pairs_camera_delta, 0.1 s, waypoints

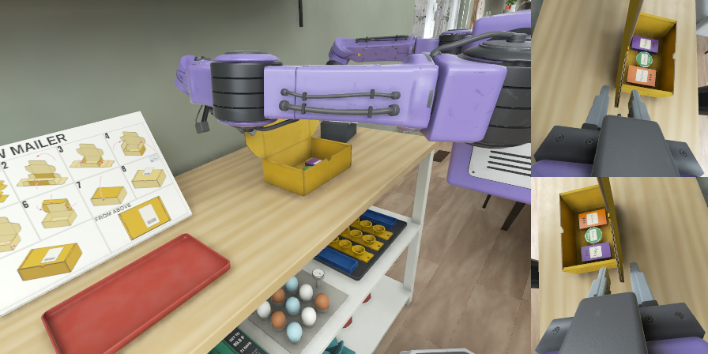R 184 -241 1044, -38 92 -6, -70 -25 67, 33. L -50 -134 843, 53 45 71, 69 25 -68, 33. Base. Camera 423, -10 -90 -43

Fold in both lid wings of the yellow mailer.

R: position x=+0 y=+1 z=-1 rotation rx=+0.2 ry=+0.5 rz=+0.1 grip=-33 | L: position x=+1 y=+1 z=+1 rotation rx=+0.2 ry=-0.4 rz=+0.1 grip=-33 | base forward=+0 left=+0 turn_left=+0.0
